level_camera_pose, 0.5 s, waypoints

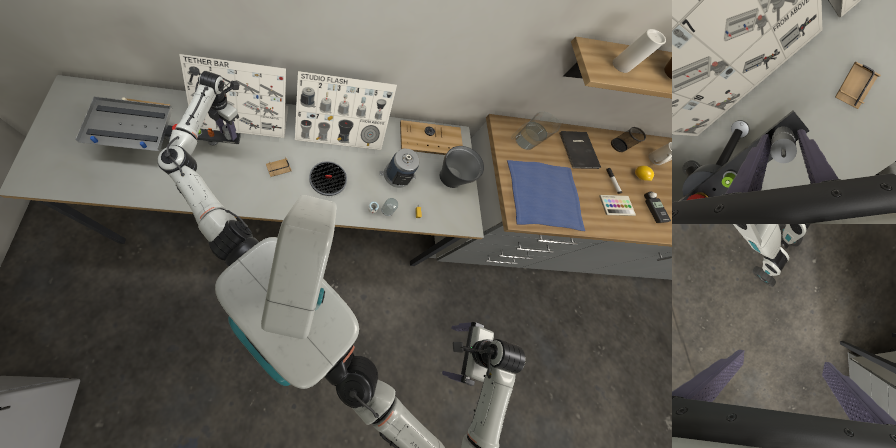R 484 963 -42, 0 100 0, 34 0 94, 128. L -311 1066 778, 0 100 -1, 84 -1 -55, 45. Base. Camera 1218, 12 93 35, 99 -12 0
R621741240500600500534500594128 L422766445500600499584499445045 B500500500

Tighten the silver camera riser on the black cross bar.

L422766444500600500583500445000
